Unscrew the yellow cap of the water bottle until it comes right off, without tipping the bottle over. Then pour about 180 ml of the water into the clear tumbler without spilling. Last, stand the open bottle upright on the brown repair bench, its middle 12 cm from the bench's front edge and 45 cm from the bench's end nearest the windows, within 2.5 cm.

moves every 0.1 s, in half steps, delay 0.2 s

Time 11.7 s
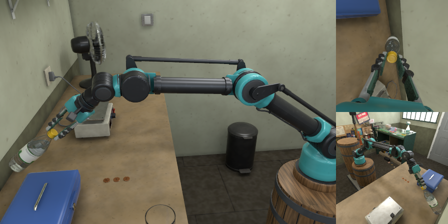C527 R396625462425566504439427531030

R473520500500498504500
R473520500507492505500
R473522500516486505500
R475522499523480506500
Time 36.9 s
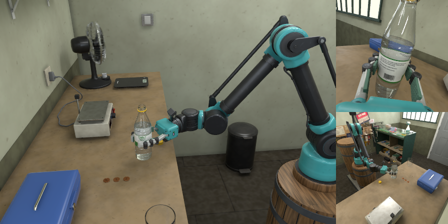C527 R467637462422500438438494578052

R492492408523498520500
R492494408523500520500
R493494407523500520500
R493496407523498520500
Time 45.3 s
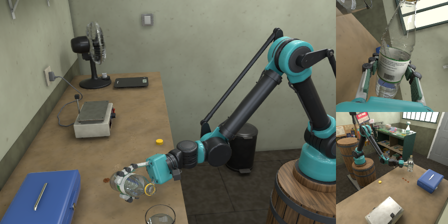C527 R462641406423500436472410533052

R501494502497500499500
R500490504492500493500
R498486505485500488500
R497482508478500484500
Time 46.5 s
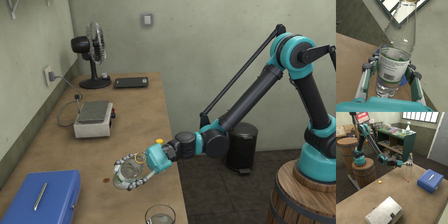C527 R461636414423500436449440562052

R510494591477502480500
R510496591477502480500
R510498591477502480500
R510500591477502480500
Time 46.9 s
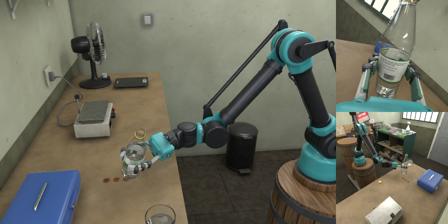C527 R463635432423500437441462572052

R513500592477502480500
R510504591480502483500
R508510588485502488500
R506520578487500491500
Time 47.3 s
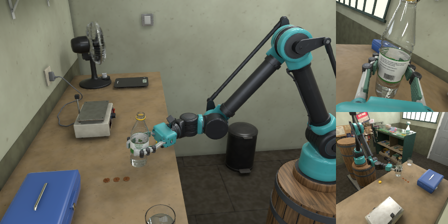C527 R466636452422500437438485577052

R505528563489500492500
R501530538
R501526515499502498500
R501520502
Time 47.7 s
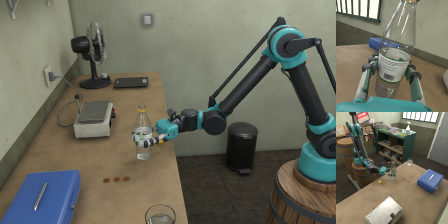C527 R467640469422499437437499578052

R502514499
R502506499
hold
hold
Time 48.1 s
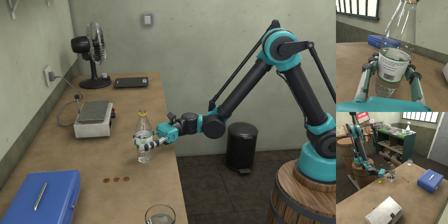C527 R467646471421499438438500579052

R502498499500500500540
R502498499500500500540
R502498499500500500540
R502498499500500500540
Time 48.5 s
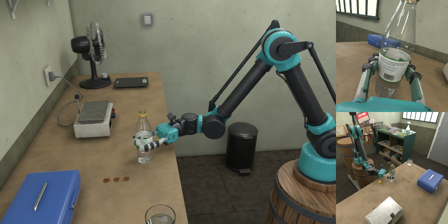C527 R467646471421500438438500579052

R501498497500500500540
R502498499501500502535
R502496499
R502496499500500500500
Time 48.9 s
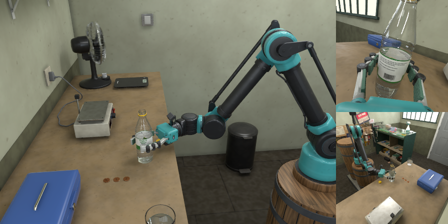C527 R467646471421500438438500579073

hold
hold
R510496506
R523496515
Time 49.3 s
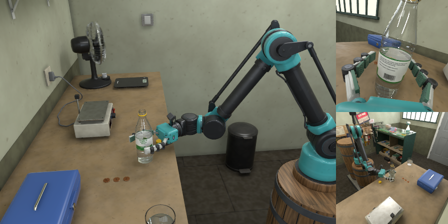C527 R467646471421500438438500579099

R543494532
R562492547
R575484556
R577474560
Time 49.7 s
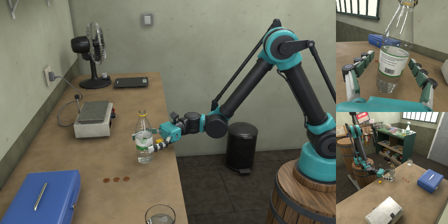C527 R471646475421500438438500579100

R572456553
R557434543
R539428528
R522440513
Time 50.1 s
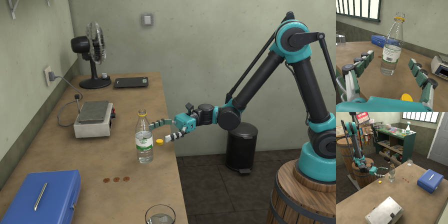C527 R487641487421500438438500579100

R509462504
R503482501
hold
R502496499
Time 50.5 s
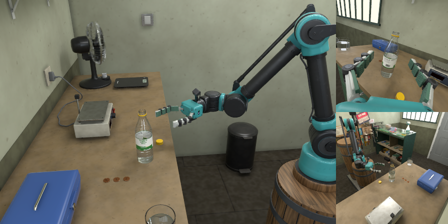C527 R492629491421500438438500579100

hold
hold
hold
R501498497
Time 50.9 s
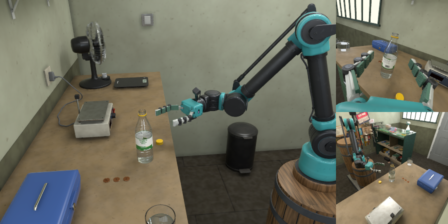C527 R492628491421500438438500579100

hold
R501498497
hold
hold
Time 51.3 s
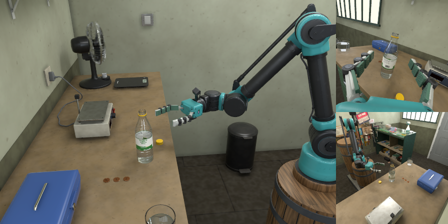C527 R492629491421500438438500579100

hold
hold
hold
hold
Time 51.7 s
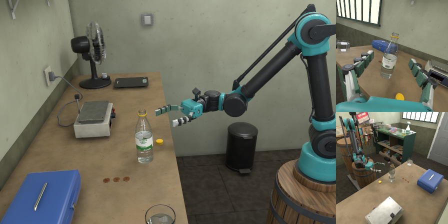C527 R492629491421500438438500579100

hold
hold
hold
hold
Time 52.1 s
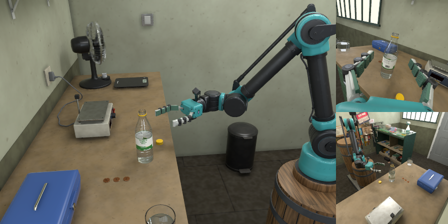C527 R492629491421500438438500579100

hold
hold
hold
hold
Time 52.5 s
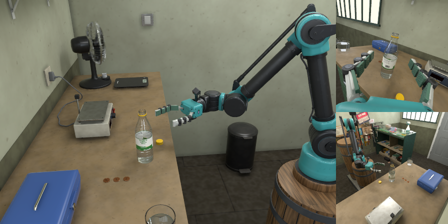C527 R492629491421500438438500579100

hold
hold
hold
hold
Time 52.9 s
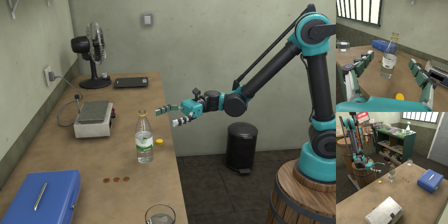C527 R492629491421500438438500579100

done
